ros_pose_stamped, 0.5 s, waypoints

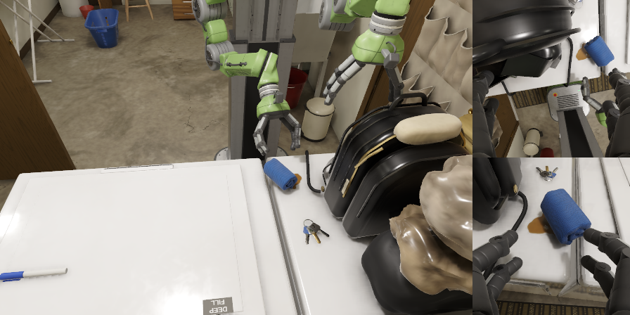R 551 -61 43, 80 9 -59, 12 -99 0, 74, tips 18 -45 147, 18 45 147, -18 45 147, -18 -45 147. L 634 80 260, 7 -2 -100, -21 -98 0, 126, tips 18 74 147, 18 -74 147, -18 -74 147, -18 74 147. Camera 1181 -275 655, -70 10 -71, 11 99 2
right_pose: {position: {x: 0.5514, y: -0.0611, z: 0.0432}, orientation: {x: -0.891, y: -0.053, z: -0.450, w: 0.024}}
right_gripper: {position: 0.0743}
right_thumb: {thumb_x: 0.0185, thumb_y: -0.0454, thumb_z: 0.1470}
right_index: {index_x: 0.0184, index_y: 0.0448, index_z: 0.1468}
right_middle: {middle_x: -0.0184, middle_y: 0.0450, middle_z: 0.1470}
right_ring: {ring_x: -0.0184, ring_y: -0.0449, ring_z: 0.1468}
left_pose: {position: {x: 0.6340, y: 0.0800, z: 0.2601}, orientation: {x: 0.994, y: -0.104, z: 0.037, w: 0.004}}
left_gripper: {position: 0.1261}
left_thumb: {thumb_x: 0.0184, thumb_y: 0.0740, thumb_z: 0.1466}
left_index: {index_x: 0.0184, index_y: -0.0741, index_z: 0.1465}
left_middle: {middle_x: -0.0184, middle_y: -0.0741, middle_z: 0.1465}
left_ring: {ring_x: -0.0184, ring_y: 0.0741, ring_z: 0.1465}

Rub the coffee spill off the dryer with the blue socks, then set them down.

right_pose: {position: {x: 0.5626, y: -0.0870, z: 0.0425}, orientation: {x: -0.891, y: -0.102, z: -0.440, w: 0.051}}
right_gripper: {position: 0.1012}
right_thumb: {thumb_x: 0.0185, thumb_y: -0.0584, thumb_z: 0.1470}
right_index: {index_x: 0.0184, index_y: 0.0588, index_z: 0.1468}
right_middle: {middle_x: -0.0184, middle_y: 0.0590, middle_z: 0.1470}
right_ring: {ring_x: -0.0184, ring_y: -0.0589, ring_z: 0.1468}
left_pose: {position: {x: 0.6343, y: 0.0801, z: 0.2600}, orientation: {x: 0.994, y: -0.104, z: 0.037, w: 0.004}}
